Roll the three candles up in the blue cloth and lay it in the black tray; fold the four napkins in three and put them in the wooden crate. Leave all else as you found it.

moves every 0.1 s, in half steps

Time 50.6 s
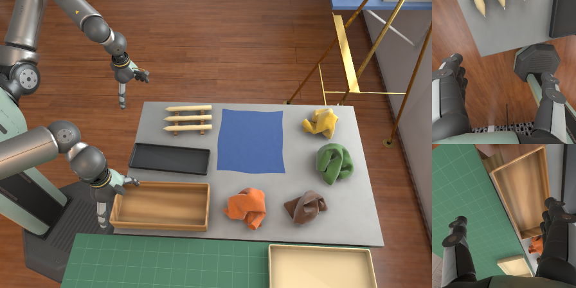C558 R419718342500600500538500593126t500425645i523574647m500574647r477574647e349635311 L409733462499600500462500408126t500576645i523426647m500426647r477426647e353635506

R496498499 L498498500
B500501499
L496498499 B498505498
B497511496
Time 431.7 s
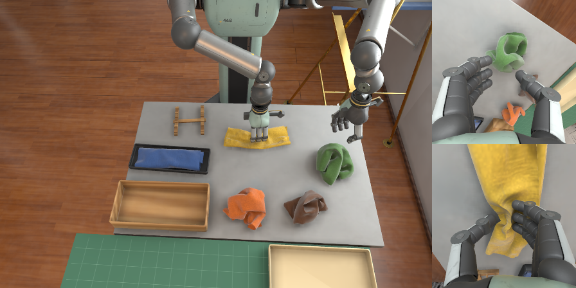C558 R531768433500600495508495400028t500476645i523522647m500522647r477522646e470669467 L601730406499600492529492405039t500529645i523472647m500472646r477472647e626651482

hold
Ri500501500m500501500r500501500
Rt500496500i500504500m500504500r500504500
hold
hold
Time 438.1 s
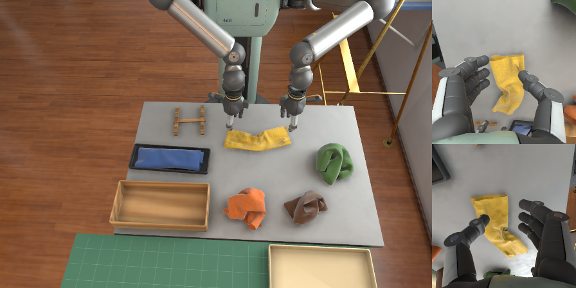C558 R508753438500600500525500597050t500466645i523533647m500533647r477533647e455641479 L561751436500600500499500400049t500534645i523467647m500467646r477467647e619654476

R492500504500470500500 L483506511500502500500
R494500504500478500500 L486504509500502500500
R496498502500484500500 L490502509500502500500
L494500506
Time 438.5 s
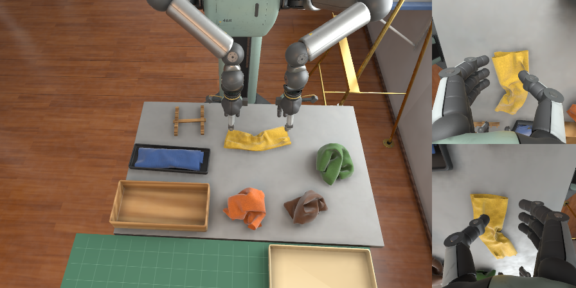C558 R507753439500600501507499600050t500466645i523533647m500533647r477533647e454641479 L558753438500600500498500400049t500534645i523467647m500467646r477467647e617655475

hold
hold
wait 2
R500506502500504500500t500501500i500499500m500499500r500499500 L496506502500494500500t500499500i500501500r500501500
R500514500502510500500t500502500i500498500m500498500r500498500 L494514504502488500500t500498500i500502500m500502500r500502500
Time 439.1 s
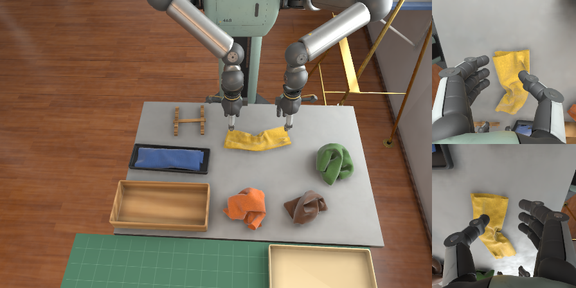C558 R507753439500600501507499600050t500466645i523533647m500533647r477533647e454641478 L558753438500600500500500400049t500534645i523467647m500467646r477467647e617655474

R500522494502518500500t500503500r500499500 L490524507504484500500t500497499m500501500
R500530492504522498500t500508498i500496499m500496499r500496499 L488530507504478502500t500493498i500504499m500504499r500504499
R502536494504526498500t500503500i500497500m500497500r500497500 L488534507504474502500t500497500i500503500m500502500r500503500
R502536494504526500500t500504499 L488536507504474502500t500497500i500502500r500502500
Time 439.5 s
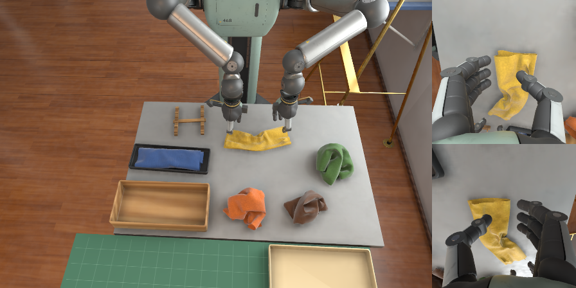C558 R507760437501600503523496597041t500471644i523529646m500529646r477530646e454648475 L556760439499600503515504401042t500530644i523471646m500470646r477471646e616660472

R500534498502516500500t500508498i500495499m500495499r500495499 L492536506504484500500t500492499i500505500m500504500r500505500
R500532500t500499500i500499500m500499500r500499500e499534484 L498534504t500501500i500501500m500500501r500501500
R500526500e497536484 L498526502m500501500
R498518502e497528488 L498518502t500504501i500498500r500498500
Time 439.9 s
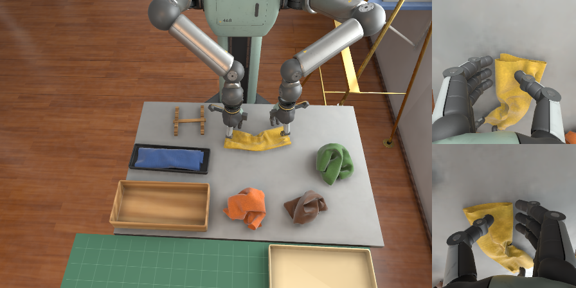C558 R507767436501600505530495595037t500472644i523527646m500527646r477528646e454654472 L555767440499600505522506403039t500528644i523473647m500471647r477473647e614664469

R498510502i500501500m500501500 L498508502
hold
hold
L500498502
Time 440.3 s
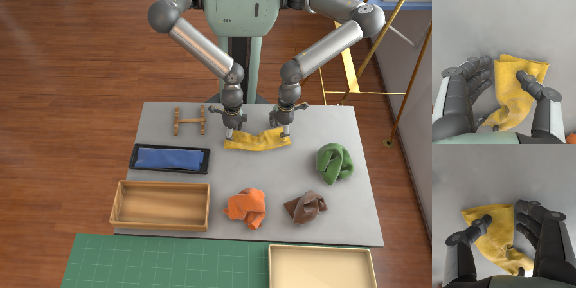C558 R507768436501600504530495595040t500470644i523528646m500528646r477528646e453656471 L555768440499600505522505403041t500530645i523471647m500472646r477471647e614665469

hold
R498500502 L500500502
R498502502 L498502502
R498504502 L498504502
R498504502 L498504502
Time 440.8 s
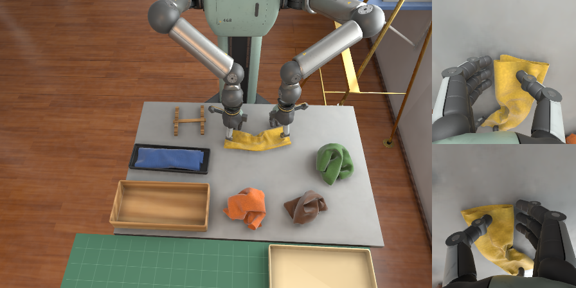C558 R507769436501600504530496595040t500470644i523528646m500528646r477528646e453656471 L555769440499600505522505403041t500530645i523471647m500472646r477471647e614665469

Rt500499501 L500506502
hold
hold
Rt500500501i500499500m500499500r500499500 Lt500499500i500502500m500501500r500502500
R498504500504500500500t500504500i500495500m500495500r500496500 L500504500t500496500i500505500m500505500r500505500
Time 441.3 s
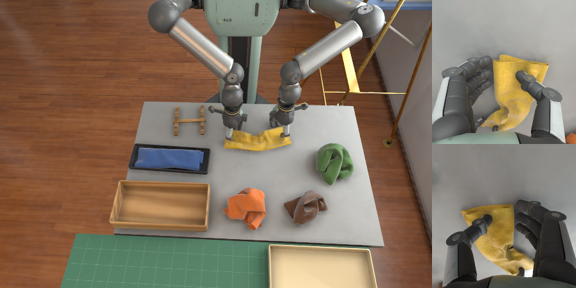C558 R507769436501600504530496595040t500471645i523528646m500528646r477528646e453656471 L555769440499600504522504403040t500529644i523472647m500472646r477472647e614665469

R498504498 L500504498504500502500
R498506498504500498500t500504500i500496500m500495500r500496500 L500504498i500505500m500504500r500505500
R498504498504500498500t500504500i500496500m500495500r500496500 L500504498504500500500t500496501i500505500m500504500r500505500
R496504498i500496500m500495500r500496500 L500504498504500500500i500505500m500504500r500505500
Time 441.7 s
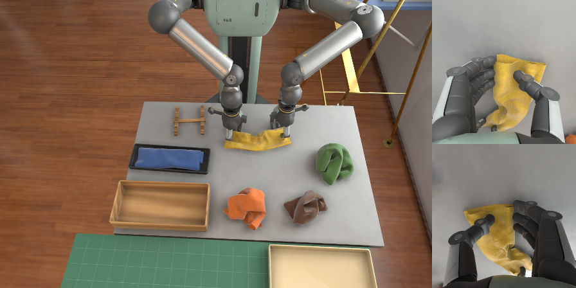C558 R507769435502600506530494595028t500476644i523522646m500522646r477523646e453657471 L555769439499600506522506403029t500524644i523478647m500478646r477478647e614666469

R496506496504500500500t500503500i500496500m500495500r500496500 L502504498504500502500t500497501i500505500m500504500r500505500
R498506496506500500500t500503501i500496500m500495500r500496500 L502504498506500502500t500496500i500505500m500504500r500505500
R498506498t500503501i500496500m500495500r500496500 L502506496t500496500i500505500m500505500r500505500
R496506498504500498500i500496500m500495500r500496500 L502506496504500500500t500496500i500505500r500505500
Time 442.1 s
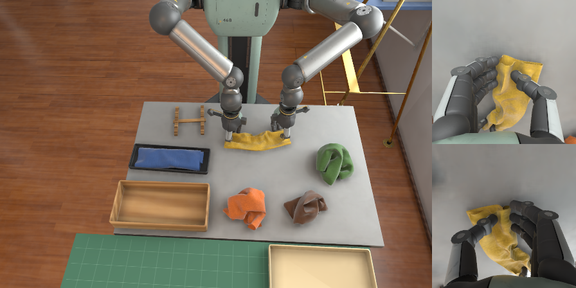C558 R506769434503600508530492595018t500481644i523518646m500516646r477518646e454657470 L555769437498600508522508403020t500520644i523484647m500482647r477484647e613666468

R496506498t500503501i500496500m500495500r500496500 L502506498504500500500t500497501i500505500m500505500r500505500
R498506498504500500500t500503501i500496500m500495500r500496500 L502504498t500497501i500505500m500505500r500505500
R498506498504500500500t500503501i500496500m500495500r500496500 L502506498504500502500t500497501i500506500m500505500r500505500
R498506498504500500500t500503501i500496500m500495500r500496500 L502506498504500502500t500497501i500506500m500505500r500505500
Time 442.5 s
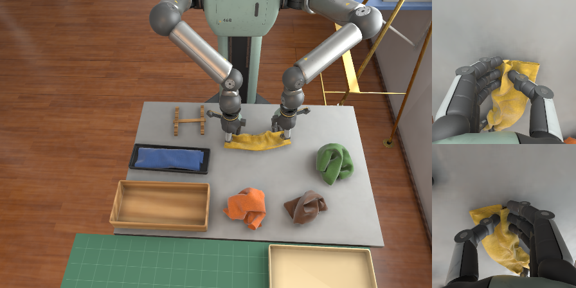C558 R506769432503600509530490595008t500485644i523513646m500511647r477514646e454658470 L556769436497599510522510403010t500515644i523489647m500488647r477489647e613666468

R498506498504500500500t500503501i500496500m500495500r500496500 L502506498504500500500t500497501i500506500m500505500r500506500
R498506500t500503501i500495500m500494500r500496500 Lt500497501i500506499m500505500r500506500
Rt500503501i500495500m500494499r500496500 Lt500497501i500507499m500505500r500506500
R498504504t500501501i500495500m500493499r500495500 Lt500497501i500506500m500505500r500506500
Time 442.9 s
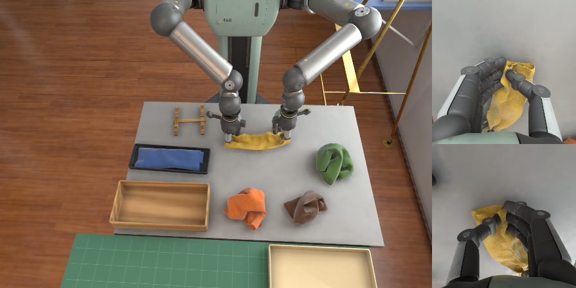C558 R506769432503599510530489595003t500488644i523509647m500509648r477510647e455658470 L556769435497599511522511403002t500512644i523494647m500491647r477494647e612666468

Rt500498501i500495500m500497499r500495500 Lt500496501i500506500m500506500r500506500
Rt500498500i500495500r500495500 L500504504t500501500m500507499r500504499
Ri500494500r500494500 Lt500499500i500502499m500503499
Rr500494499 Lt500492497i500505498m500507497r500505498
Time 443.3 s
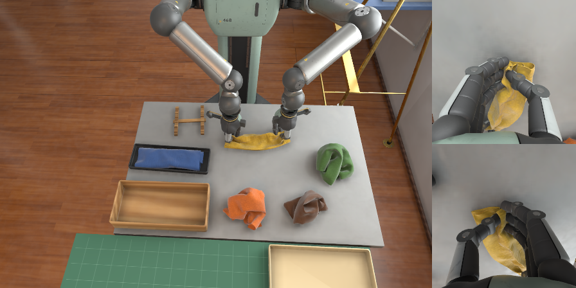C558 R506769432503599510530489595004t500487644i523504647m500508648r477505647e455658470 L556769435497599511522511403001t500512645i523499647m500493648r477498647e612666468

Rt500502500i500498499m500495498r500498499 L500506502502500500500t500486494i500507496m500509495r500508496
Rt500508497i500496497m500492497r500496497 Lt500483492i500509496m500512495r500510496
Rt500514494i500494496m500489495r500494496 Lr500508496
Rt500515493i500494496m500488495r500493496
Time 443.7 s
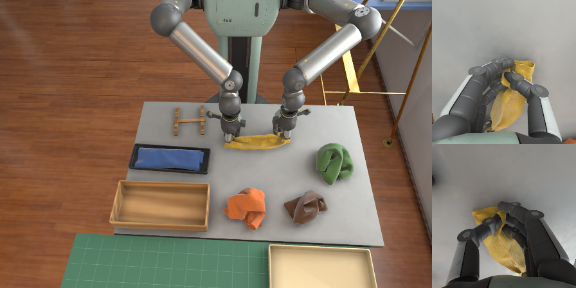C558 R506769432503599511530489595001t500490643i523499645m500508648r477501645e455659470 L556769435497599511522512403000t500509644i523507643m500492648r477502646e612666468

Ri500495498r500495498 Li500501499
hold
Rt500512495
Ri500498499
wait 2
R496500502500496498500 L502502502500504500500
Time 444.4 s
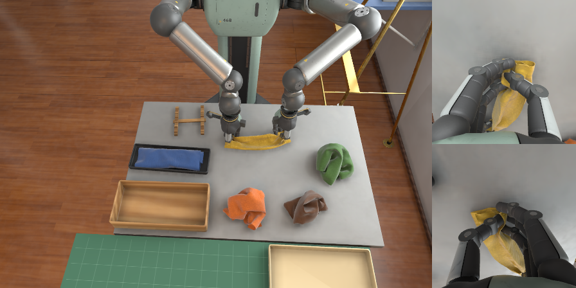C558 R506769432503599511529489595000t500492643i523497644m500509648r477499644e455659470 L556769435497599511522512403000t500509644i523508643m500492648r477503646e612666468

R494494504498492498500r500497499 L506496500498508500500
R490486505496488498500 L510490497494512502500m500513494
R488480507494486498500 L512482495492514502500
R488472507492486496500m500486494 L510474493492516502500
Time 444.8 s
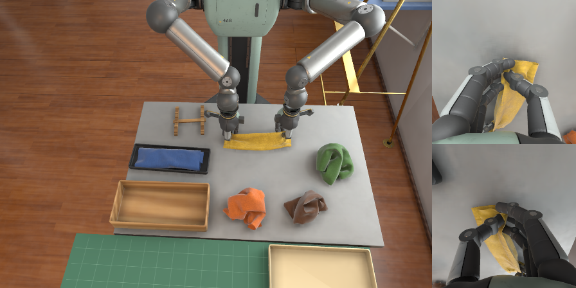C558 R504767432504600509521491597000t500493643i523496643m500510648r477499645e452656471 L557767434497600508514509401000t500508644i523508643m500491648r477503645e614665469

R488468503492486496500i500498500r500496498 L508468494492514502500
R492468500492488496500 L504466494492512504500
R494468500492490496500t500511495 L504468494492512504500
R494468500492492496500m500485494 L504468492492512504500
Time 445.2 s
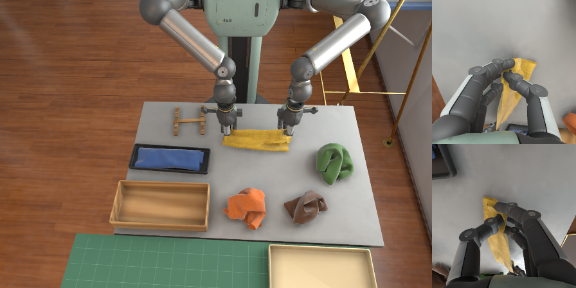C558 R503759432507600502511497599000t500493643i523495643m500510648r477499645e448650474 L558760432494600502502502400000t500507644i523508642m500490648r477504645e618661472

R494466498492492498500 L502466492492510502500
R494468496494494498500 L502466492494506502500
R494468494494498498500 L501466490494504502500
R496470494494498498500r500496498 L501468490494504500500
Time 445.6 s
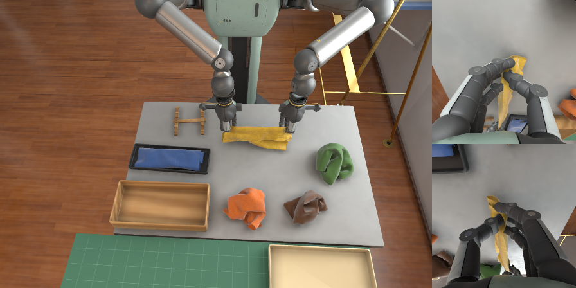C558 R503752431508600497507502600000t500493643i523495643m500510648r477499645e445646477 L558753429492600498497497400000t500507644i523508642m500490648r477504645e620658475

R496468492494498500500 L501468490494502500500
R496470494494498500500 L502470492494502500500
R496472494494500500500 L502472492494502500500
R496478496496500500500e500486508 L500476494494502502500
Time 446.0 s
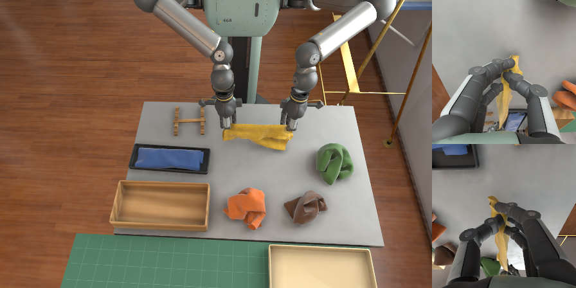C558 R503746429508599493505507600000t500493643i523495643m500510648r477499645e444643479 L558747427491599493495493400000t500507644i523508642m500490648r477504645e621655476

R496486498496500500500e502490506 L500482496
R496492500 L502490498498500500500
hold
hold
hold
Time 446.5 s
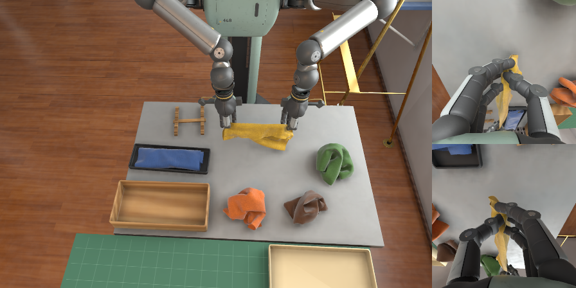C558 R503745429508599491505508600000t500493643i523495643m500510649r477499645e444641481 L558745427491599492494492401000t500507644i523508642m500490648r477504645e621655477

R490492501 L496492500
R484482499 L490482499e484486497
R478474497 L482472499
R474466496498502500500 L474464498498500500500
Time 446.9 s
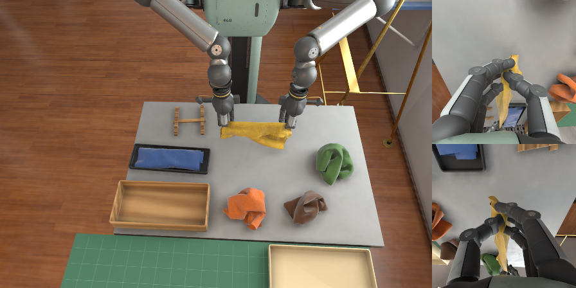C558 R500740428508599491505508600000t500493643i523495643m500510649r477499645e442639482 L555741426491599492494491401000t500507644i523508642m500490648r477504645e619652477

R468460494 L470458494
R465460492498502500500 L467456492498498500500
R461464486496502500500 L461462486496498500500
R457472483494502500500 L457470483494500500500
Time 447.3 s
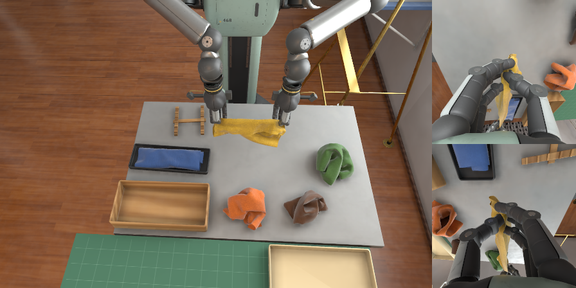C558 R493733425508599488506511599000t500493643i523495643m500510649r477499645e438636486 L548733423490599489494489401000t500507644i523508642m500490648r477504645e614648476

R453478479494500500500e468508506 L455478479494500500500
R451482477494500500500 L452482475494500500500
R455486477 L454484475494500500500
R461486480496500500500e480510501 L461486480494498500500
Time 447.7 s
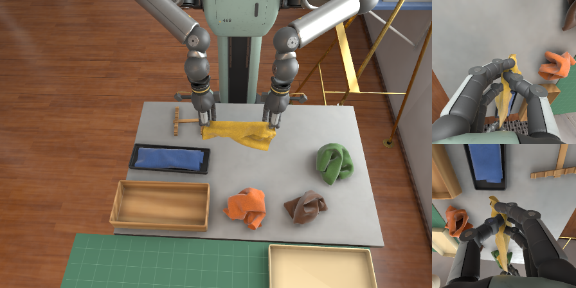C558 R483729420508599485506514599000t500493643i523494643m500510649r477499645e432636488 L538730418491598485494485401000t500507644i523508642m500490648r477504645e605646473

R469488486494500500500e478516499 L469488486
R477492491e484514497 L479492491496500500500
R488496497 L490496495498500500500
hold
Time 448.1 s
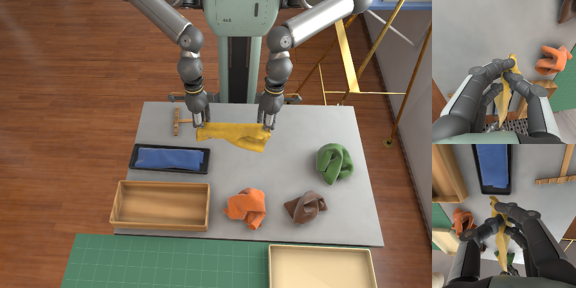C558 R479728418508598483506517598000t500493643i523494643m500510649r477499645e427638488 L534728415491598484494483402000t500507644i523508642m500490648r477504645e600645472

L502500502
R500498502
R500498502
hold
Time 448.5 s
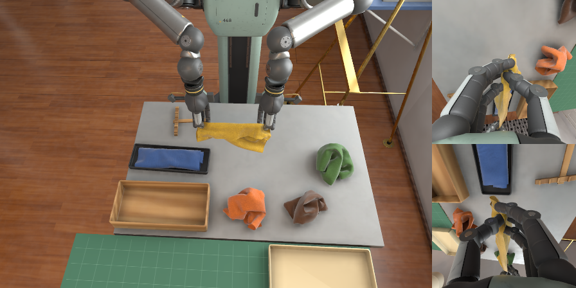C558 R479728418508598483506517598000t500493643i523494643m500510649r477499645e428638488 L534728415491598484494483402000t500507644i523508642m500490648r477504645e600645472

B503497500
B509489500
B517479500
B524470500
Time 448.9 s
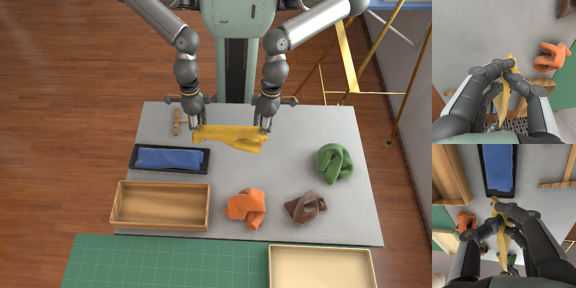C558 R473727413508598483506517598000t500493643i523494643m500510649r477499645e423638485 L529728411490598483494483402000t500507644i523508642m500490648r477504645e595645469

B531463500
B536456500
B539452501
B540451501
